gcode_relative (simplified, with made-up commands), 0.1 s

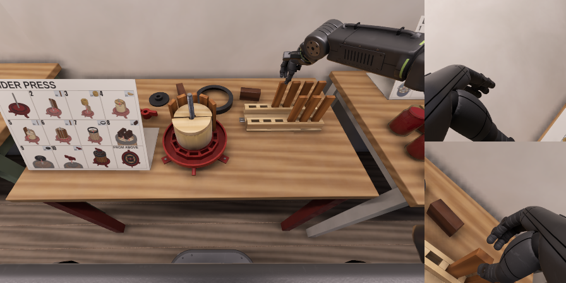R 690 -261 181, -1 1 -100, 100 1 -1, 27, tips 13 19 105, 20 59 105, 6 59 106, -8 34 55, -18 33 50. L 451 404 420, 55 -27 -79, -71 34 -62, 81, tips 13 10 103, 18 -89 104, 3 -90 105, -11 -90 102, -24 -88 86. Base. Head 0 54. Camera 126 1 583, 58 0 -81, 0 -100 0

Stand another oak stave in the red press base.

T1 G91 G1 X-0.1 Y0.8 Z-6.6 A-0.3 B-0.2 C-0.3 S15.8
